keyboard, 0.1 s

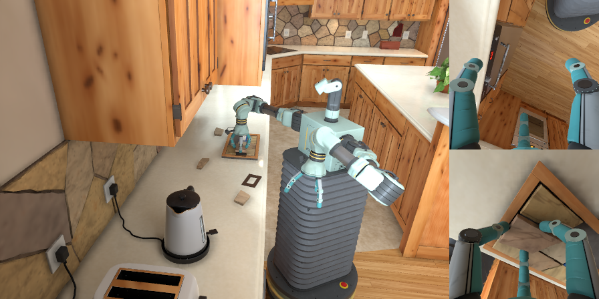R 98 839 1749, 0 100 0, 3 0 100, 60, tips 0 -37 146, 33 19 147, -34 19 146. L 335 743 1124, -14 98 -11, 66 18 73, 142, tips 0 82 147, 71 -41 147, -71 -41 147. Base. Camera 891, 0 44 90, 100 -1 0

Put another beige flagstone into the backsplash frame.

R> x15 index -1 1 0 middle 1 0 0
